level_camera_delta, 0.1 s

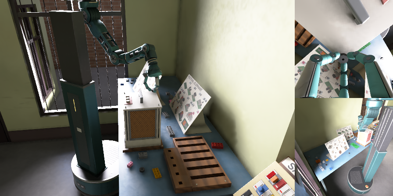R 34 506 1143, -1 100 0, -43 -1 90, 23, tips 0 -21 152, 16 9 152, -17 10 151. Base. Camera 1565, 0 44 90, 100 1 0

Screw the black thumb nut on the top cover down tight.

R502499500500551500484t500507498i493496497m507496497 B500500500
